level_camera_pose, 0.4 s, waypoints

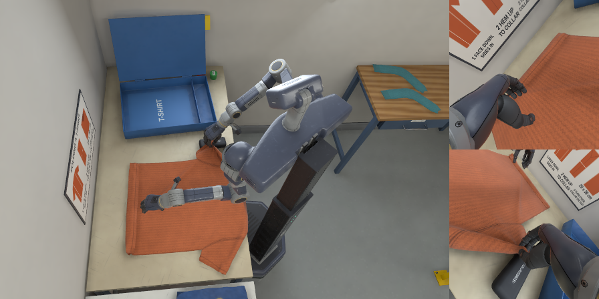R 92 1593 1044, 0 100 0, -87 0 -50, 0, tips 17 46 121, 22 62 125, 4 60 125, -12 57 122, -27 59 109. L -178 1581 659, 0 100 0, 97 0 -23, 52, tips 15 -14 125, 21 -80 126, 4 -81 125, -12 -81 122, -28 -83 109. Base. Camera 2462, 8 84 53, 100 -10 0
R523898511500600500413500450000t500500500i500500500m500500500r500500500l500500500 L456895415500600500597500477052t500500500i500500500m500500500r500500500l500500500 B500500500

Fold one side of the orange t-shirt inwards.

R523898511501600500413500450000t501518491i499484494m501494498r500501500 L446898420502600500599498488051
